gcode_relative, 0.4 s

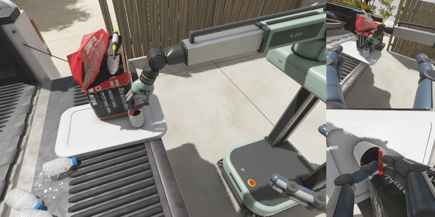R 839 -236 129, 47 -4 -88, 88 -7 47, 3, tips 0 -10 144, 12 10 146, -12 10 145. L 582 243 384, 31 -95 -7, -94 -32 15, 126, tips 0 75 145, 12 -74 147, -12 -74 147. Camera 855 317 684, -17 -66 -73, -95 30 -5

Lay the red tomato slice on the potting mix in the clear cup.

T1 G91 G1 X0.2 Y0.6 Z-3.6 A0.0 B0.0 C0.0 S0.0
